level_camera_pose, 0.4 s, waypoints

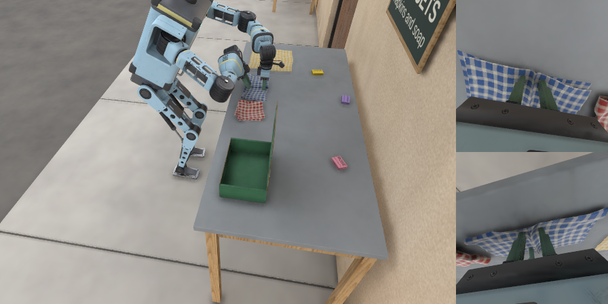R 116 957 1482, 47 88 -8, 18 -1 98, 27. L 203 959 1467, 0 100 0, -17 0 -99, 28. Base. Camera 973, 0 71 70, 100 0 0
R529739620547588492518499598027 L551740617500600500483500401028 B500500500

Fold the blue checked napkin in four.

R529740620546589492518500598022 L551741617500600500483500401022
